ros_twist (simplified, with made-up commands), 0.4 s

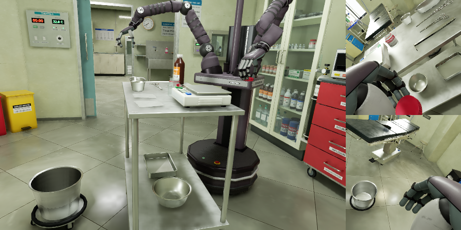R 500 -620 1095, 10 17 -98, 88 -48 0, 70, tips 15 -1 140, 21 84 141, 4 85 140, -12 85 136, -27 88 121. L 484 300 953, -1 0 -100, -83 56 1, 43, tips 15 -11 139, 21 -69 141, 4 -70 140, -12 -63 136, -27 -66 120. Camera 1674 704 1074, -77 -57 -28, -61 79 4

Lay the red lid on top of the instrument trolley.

right_twist: {linear: {x: 0.000, y: 0.000, z: 0.000}, angular: {x: 0.00, y: 0.00, z: 0.00}}
right_gripper: {position: 0.070}
right_thumb: {thumb_x: 0.000, thumb_y: 0.000, thumb_z: 0.000}
right_index: {index_x: 0.000, index_y: 0.000, index_z: 0.000}
right_middle: {middle_x: 0.000, middle_y: 0.000, middle_z: 0.000}
right_ring: {ring_x: 0.000, ring_y: 0.000, ring_z: 0.000}
right_little: {little_x: 0.000, little_y: 0.000, little_z: 0.000}
left_twist: {linear: {x: 0.106, y: -0.138, z: -0.006}, angular: {x: 0.00, y: 0.00, z: -0.03}}
left_gripper: {position: 0.029}
left_thumb: {thumb_x: 0.000, thumb_y: 0.000, thumb_z: 0.000}
left_index: {index_x: 0.000, index_y: 0.000, index_z: 0.000}
left_middle: {middle_x: 0.000, middle_y: 0.000, middle_z: 0.000}
left_ring: {ring_x: 0.000, ring_y: 0.000, ring_z: 0.000}
left_little: {little_x: 0.000, little_y: 0.000, little_z: 0.000}
